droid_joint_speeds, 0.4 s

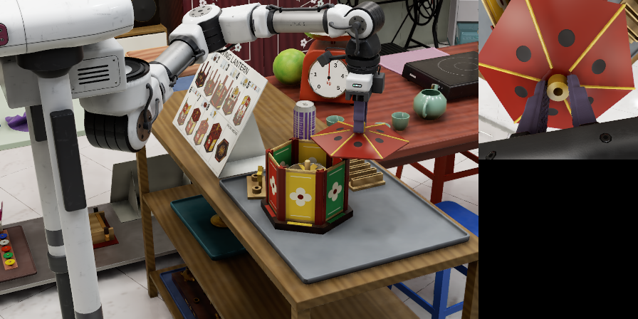R joints -47 102 80 99 -103 -97 -13, 745 -31 236, 0 0 -100, 64 77 0, 22. Torso joints 585. Base. Camera -50 -1342 894, 33 84 -44, 93 -38 -2

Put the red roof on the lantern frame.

[-0.59, -0.07, -0.15, 0.60, -0.05, -0.02, 0.09, 0.83, 0.000, 0.000, 0.000, 0.000]
